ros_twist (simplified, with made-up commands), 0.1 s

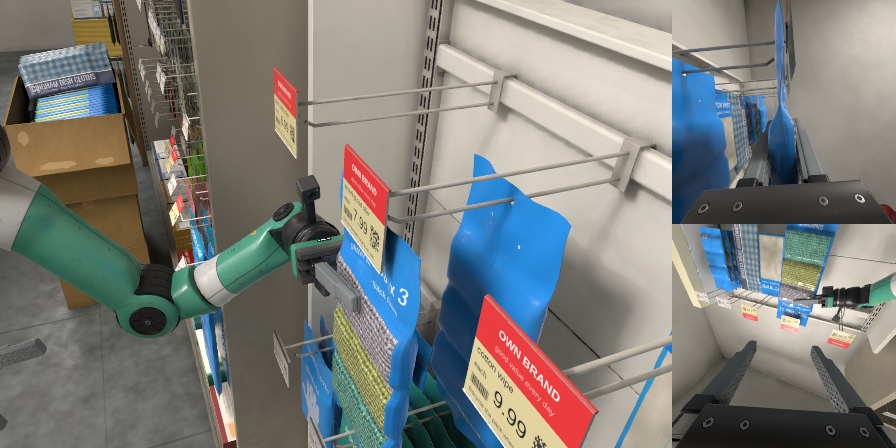R 249 186 1321, 51 78 36, -84 54 0, 80. L 395 504 1387, 93 -23 27, -24 -97 1, 24. Base. Camera 722 221 1752, -68 50 -54, 58 82 3

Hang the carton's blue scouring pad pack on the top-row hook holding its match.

right_twist: {linear: {x: 0.000, y: 0.000, z: 0.000}, angular: {x: 0.00, y: 0.00, z: 0.00}}
right_gripper: {position: 0.080}
left_twist: {linear: {x: 0.005, y: 0.015, z: 0.003}, angular: {x: 0.00, y: 0.00, z: 0.00}}
left_gripper: {position: 0.022}
cmd_vel: {linear: {x: 0.000, y: 0.000}, angular: {z: 0.00}}
